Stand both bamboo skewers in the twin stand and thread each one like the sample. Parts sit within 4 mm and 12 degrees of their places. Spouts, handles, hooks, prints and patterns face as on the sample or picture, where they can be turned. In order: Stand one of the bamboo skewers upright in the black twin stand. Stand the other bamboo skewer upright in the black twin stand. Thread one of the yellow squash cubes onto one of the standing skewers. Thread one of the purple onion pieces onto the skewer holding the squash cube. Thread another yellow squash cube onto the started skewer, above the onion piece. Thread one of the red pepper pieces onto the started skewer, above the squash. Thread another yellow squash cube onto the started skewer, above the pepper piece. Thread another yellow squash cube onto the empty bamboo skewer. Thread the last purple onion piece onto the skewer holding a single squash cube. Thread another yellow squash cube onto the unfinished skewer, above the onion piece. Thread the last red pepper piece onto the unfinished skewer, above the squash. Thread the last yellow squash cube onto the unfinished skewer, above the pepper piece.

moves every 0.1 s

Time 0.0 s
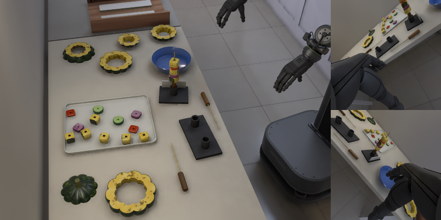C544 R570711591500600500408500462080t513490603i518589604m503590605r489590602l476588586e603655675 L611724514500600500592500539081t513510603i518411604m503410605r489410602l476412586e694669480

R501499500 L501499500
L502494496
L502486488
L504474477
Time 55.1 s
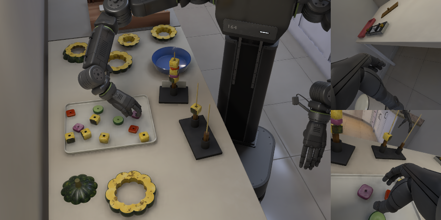C544 R472748505513596526590500457047t513510605i520569606m506569605r492533555l482533550e461684569 L612742450500600500531500595081t513510603i518411604m503410605r489410602l476412586e688694505

R504505507
R507510514500501500500
R510519521
R511525522500502500500
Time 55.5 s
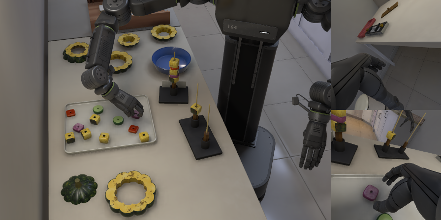C544 R474751508513596526590500456047t513510605i520569606m506569605r492533555l482533550e461685572 L612742449500600500532500595081t513510603i518411604m503410605r489410602l476412586e688694505

R509526518
R506522512
R503514506
hold
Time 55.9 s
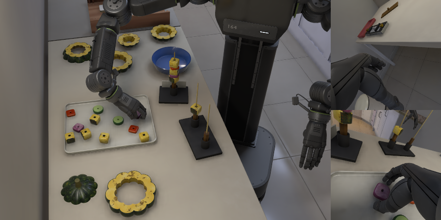C544 R476759512513596526589500455047t513510605i520569606m506569605r492533555l482533550e461687575 L612742450500600500531500595081t513510603i518411604m503410605r489410602l476412586e688694505

hold
hold
R501500501t500503500i500498500m500497500
R501501501t500508500i500492500m500492500
Rt500512500i500488500m500488500
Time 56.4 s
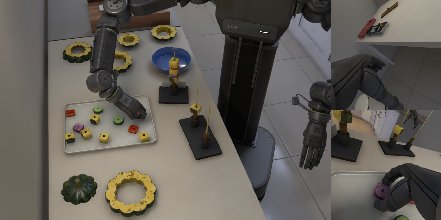C544 R476759512513596526589500455038t513514605i520565606m506565605r492533555l482533550e461688575 L612742450500600500531500595081t513510603i518411604m503410605r489410602l476412586e688694505

R500502501t500511500i500488500m500488500
Rt500508500i500487500m499488500
R499501501t500506498i499497499m499498499
R499501502t501515496i498496498m499496498r500500498l500500498
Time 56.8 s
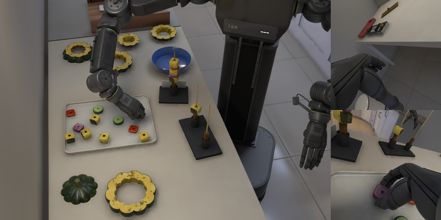C544 R476759512513596525589499455030t512516605i520558606m506559605r492533555l482533550e461688575 L613742450500600500531500595081t513510603i518411604m503410605r489410602l476412586e688694505

R499499501t502523493i498494497m499495497l501500498
R502490500t502520494i499492497m499493497r500500497
R507479498t502520495i499488497m499490497l501501498
R519466494500502500500t501512497i499491498m500492498r500500498
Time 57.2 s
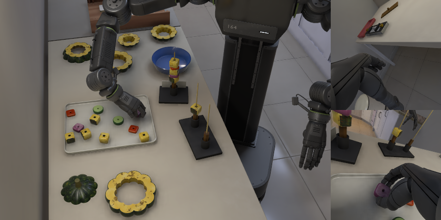C544 R477756512513596526589500455028t512519604i520560605m505560605r492533552l483533547e460687576 L612742449500600500532500595081t513510603i518411604m503410605r489410602l476412586e688694505

R531458490500504500500r500500498l500500498
R542454486500507500500t501513497m500493498r500500498l500500498e497483502
R548454484500509500500t502516496i499491498r500500498
R550453482500510499500t502518496i499490498m500492498r500500498l500500498
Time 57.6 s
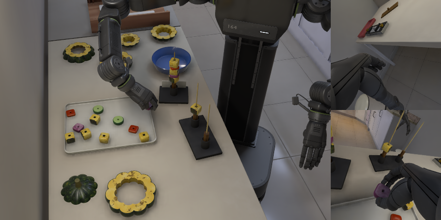C544 R490741507514596525586500448028t512519604i520559605m505560605r492533550l482534545e459682577 L612742450500600500531500595081t513510603i518411604m503410605r489410602l476412586e688694505

R548451481500510499500t502520495i499489498m500491497r500501498l500501498
R545449480500510499500
R543447479500511499500
R542446480500511499500i499489497r500501499e503483481
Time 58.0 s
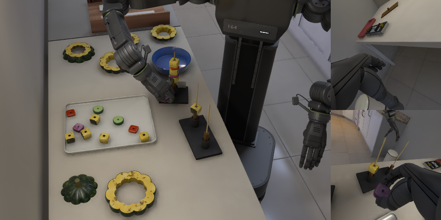C544 R505725500518596523579500439028t512519604i520559606m505560605r492534548l482535543e459678574 L612742450500600500531500595081t513510603i518411604m503410605r489410602l476412586e688694505

R542446481500511499500e503480479
R542448484500510500500
R541452486500509500500
R535460490500508500500
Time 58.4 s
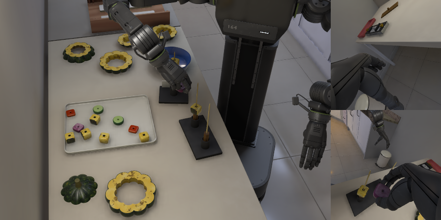C544 R518709494520596521572501430028t512519604i520559606m506559605r492535547l482535543e461671568 L612742450500600500531500595081t513510603i518411604m503410605r489410602l476412586e688694505

R527470493500506499500
R517482497t501517496i499491498m500492498r499501499
Rt501514497i499493498m500494498
Rl500501500
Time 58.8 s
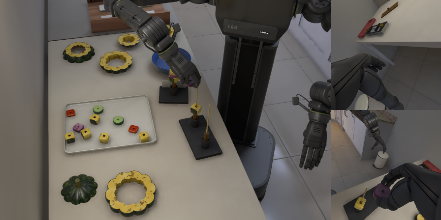C544 R523703493521596520569500428028t512518604i520559605m506560605r491536547l482535543e462668565 L612742449500600500531500595081t513510603i518411604m503410605r489410602l476412586e688694505

hold
hold
R505500505t502517496i499491498m499492498
R509500509t502518496
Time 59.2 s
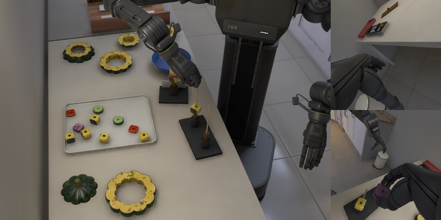C544 R524703493521596520569500428028t512518604i520559605m505559605r491536547l482536543e462668565 L612742449500600500531500595081t513510603i518411604m503410605r489410602l476412586e688694505

R514501513
R516503515
R515504514
R512505511m500492497
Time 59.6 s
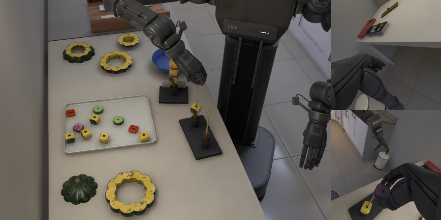C544 R529704497521596520569500427028t512519605i520559605m505560605r491536547l482536543e462668566 L612742450500600500531500595081t513510603i518411604m503410605r489410602l476412586e688694505

R507505507
R504507504
R502508502
R501509502
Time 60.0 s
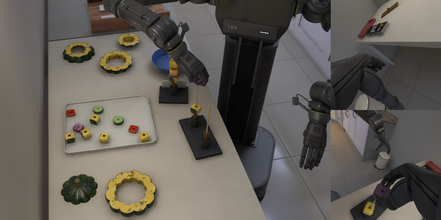C544 R530706498521596520569500428028t512519605i520559605m506559605r491536547l482536543e461669566 L612742449500600500531500595081t513510603i518411604m503410605r489410602l476412586e688694505

R500509501
R500509501
R500509501
R499510501t501520494i499490497m499491497
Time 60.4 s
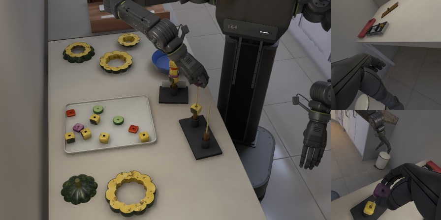C544 R530708498521596520569500428028t514519605i520559605m506559604r491536547l482536543e461670566 L612742450500600500531500595081t513510603i518411604m503410605r489410602l476412586e688694505

R499509500t500522493i499488497
Rt500524492i499487497m499490497
hold
Rt501524493i498487497
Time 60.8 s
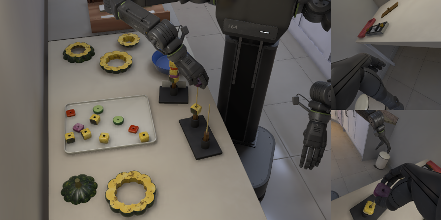C544 R530709498522596520569500428027t514519604i521559605m505559604r491536547l482536543e461670566 L612742450500600500531500595081t513510603i518411604m503410605r489410602l476412586e688694505

hold
R500507502
R500508502t501530489i498484495m500487496
R500510502t501531488i498483495m500486495
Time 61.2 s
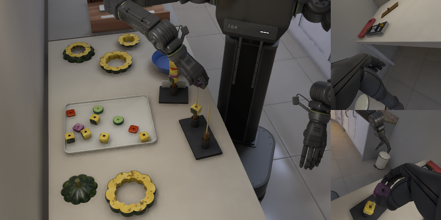C544 R530709498522596520569500428026t515520604i521559605m505558604r491536547l482536543e461670566 L613742450500600500531500595081t513510603i518411604m503410605r489410602l476412586e688694505

R499511502e500499501
Rt501531488e500501500
hold
hold
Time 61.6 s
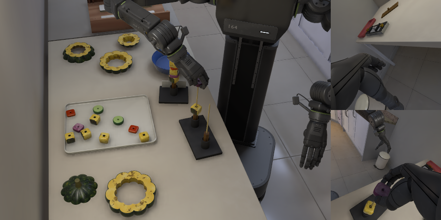C544 R530709498522596520569499427026t516520604i521559605m506558603r491536547l482536543e461670566 L613742450500600500531500595081t513510603i518411604m503410605r489410602l476412586e688694505

hold
hold
R500513502
R500516502
